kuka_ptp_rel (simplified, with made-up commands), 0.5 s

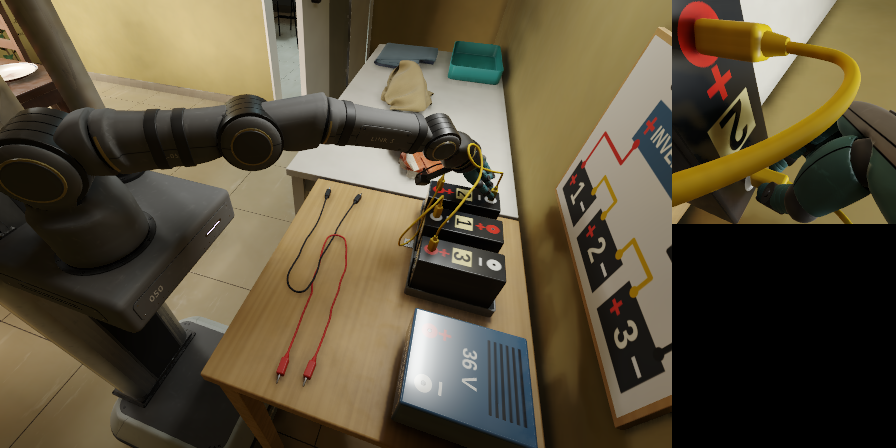R joints -33 81 -2 23 14 22 -75, 679 392 117, 70 -12 -71, 14 99 -3, 5, tips 12 27 104, 13 51 106, 5 38 53. Torso joints 580. Base. Camera 532 -217 545, -22 67 -71, 95 32 2

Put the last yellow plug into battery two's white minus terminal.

PTP_REL {A1 10.04, A2 -23.79, A3 18.86, A4 40.48, A5 4.03, A6 -19.72, A7 -3.86}
GRIP(20.3)
SET_thumb({thumb_x 0.8, thumb_y -10.8, thumb_z 0.1})
SET_index({index_x 0.2, index_y 9.9, index_z -1.0})
SET_middle({middle_x 0.0, middle_y -0.9, middle_z 8.0})
